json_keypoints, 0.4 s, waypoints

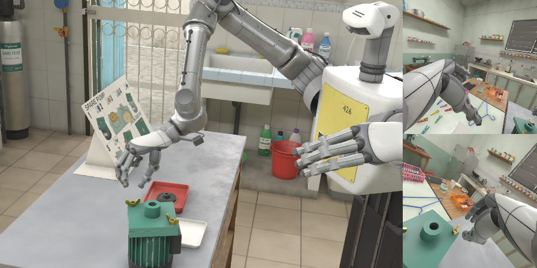R 665 -59 217, 30 10 -95, 94 12 31, 30, tips 15 28 134, 26 73 136, 7 74 135, -11 44 71. L 434 416 489, 53 -58 -62, -84 -43 -32, 104, tips 9 10 133, 25 -112 135, 7 -113 135, -11 -113 131. Base. Camera 855 1054 818, -29 -88 -38, -96 29 6
{"right": {"points": [629.2, -70.5, 331.3, 641.6, -61.6, 209.7, 688.5, -55.8, 225.1], "thumb": [14.8, 27.7, 134.3], "index": [25.6, 73.2, 135.8], "middle": [6.7, 73.9, 135.1], "ring": [-11.0, 43.7, 71.1]}, "left": {"points": [370.1, 484.8, 563.7, 381.5, 389.2, 469.0, 485.9, 441.9, 509.1], "thumb": [8.8, 9.9, 133.1], "index": [24.9, -112.5, 134.8], "middle": [6.5, -112.5, 135.3], "ring": [-11.4, -113.2, 131.3]}, "base": [0.0, 0.0, 0.000]}

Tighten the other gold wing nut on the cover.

{"right": {"points": [627.1, -75.3, 331.0, 643.2, -67.7, 209.7, 688.8, -56.2, 226.8], "thumb": [14.9, 28.2, 133.8], "ring": [-10.9, 43.6, 71.0]}, "left": {"points": [370.4, 484.2, 563.9, 381.8, 388.7, 469.1, 486.2, 441.5, 509.2]}, "base": [0.0, 0.1, 0.000]}
